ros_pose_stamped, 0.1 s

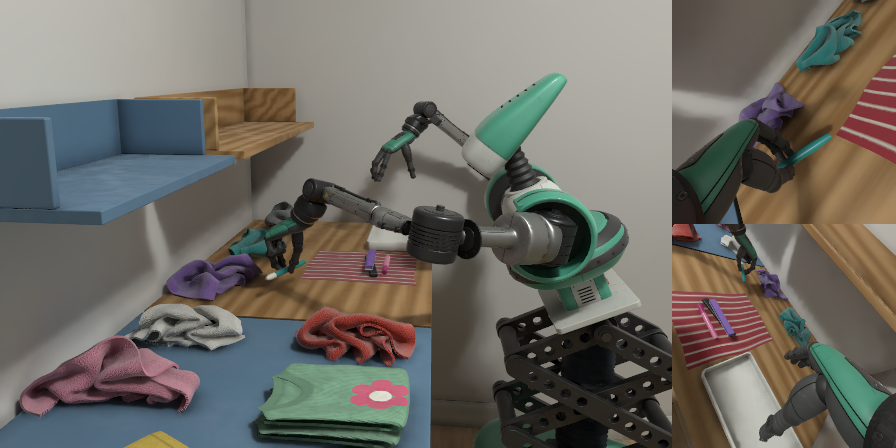R 478 -360 204, -1 1 -100, 87 50 0, 96, tips 15 -12 123, 21 106 124, 4 106 125, -13 107 122, -28 104 102. L 706 131 61, 1 1 -100, -93 37 -1, 10, tips 15 -34 124, 24 -59 125, 6 -59 125, -10 -43 56, -22 -41 51. Base. Camera 372 1543 511, 15 -96 -23, -99 -15 0
right_pose: {position: {x: 0.4779, y: -0.3596, z: 0.2043}, orientation: {x: -0.500, y: -0.866, z: -0.001, w: 0.005}}
right_gripper: {position: 0.0960}
right_thumb: {thumb_x: 0.0149, thumb_y: -0.0120, thumb_z: 0.1231}
right_index: {index_x: 0.0211, index_y: 0.1056, index_z: 0.1242}
right_middle: {middle_x: 0.0039, middle_y: 0.1063, middle_z: 0.1253}
right_ring: {ring_x: -0.0126, ring_y: 0.1067, ring_z: 0.1216}
right_little: {little_x: -0.0281, little_y: 0.1044, little_z: 0.1022}
left_pose: {position: {x: 0.7062, y: 0.1314, z: 0.0607}, orientation: {x: -0.562, y: 0.827, z: -0.002, w: 0.007}}
left_gripper: {position: 0.0096}
left_thumb: {thumb_x: 0.0148, thumb_y: -0.0341, thumb_z: 0.1242}
left_index: {index_x: 0.0237, index_y: -0.0587, index_z: 0.1253}
left_middle: {middle_x: 0.0059, middle_y: -0.0588, middle_z: 0.1253}
left_ring: {ring_x: -0.0101, ring_y: -0.0432, ring_z: 0.0558}
left_little: {little_x: -0.0218, little_y: -0.0415, little_z: 0.0508}
base: {forward: 0.0000, left: 0.0000, turn_left: 0.000}

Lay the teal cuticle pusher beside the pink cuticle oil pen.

right_pose: {position: {x: 0.4775, y: -0.3598, z: 0.2044}, orientation: {x: -0.500, y: -0.866, z: -0.001, w: 0.005}}
left_pose: {position: {x: 0.6712, y: 0.0996, z: 0.0642}, orientation: {x: -0.583, y: 0.812, z: -0.009, w: 0.013}}
left_gripper: {position: 0.0000}
left_thumb: {thumb_x: 0.0158, thumb_y: -0.0454, thumb_z: 0.1206}
left_index: {index_x: 0.0229, index_y: -0.0535, index_z: 0.1241}
left_middle: {middle_x: 0.0063, middle_y: -0.0544, middle_z: 0.1237}
left_ring: {ring_x: -0.0102, ring_y: -0.0435, ring_z: 0.0556}
left_little: {little_x: -0.0214, little_y: -0.0415, little_z: 0.0507}
